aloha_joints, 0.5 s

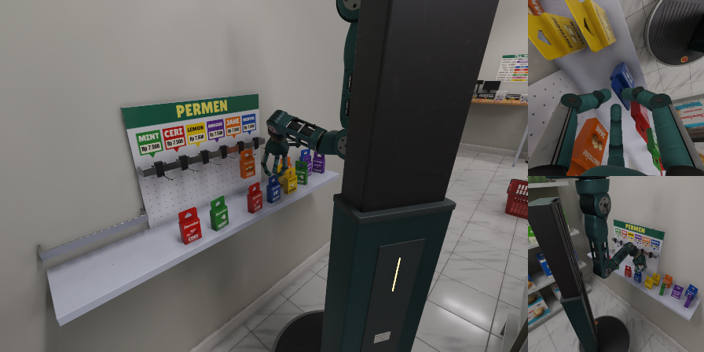R joints -38 -8 112 -36 -76 -115, 376 149 125, 14 10 -99, -91 40 -9, 20, tips 0 -17 152, 16 10 152, -16 9 153. Torso joints 843. Base. Camera -556 385 508, 90 -19 -38, -21 -98 -3
[-0.663, -0.131, 1.953, -0.632, -1.323, -2.015, 0.13, 0.000, -0.017, 0.152, 0.016, 0.010, 0.152, -0.016, 0.009, 0.153, 0.843, 0.000, 0.000, 0.000]

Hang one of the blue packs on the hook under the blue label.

[-0.654, -0.137, 1.920, -0.625, -1.281, -1.999, 0.02, 0.000, -0.008, 0.152, 0.009, 0.006, 0.152, -0.007, 0.004, 0.153, 0.843, 0.000, 0.000, 0.000]
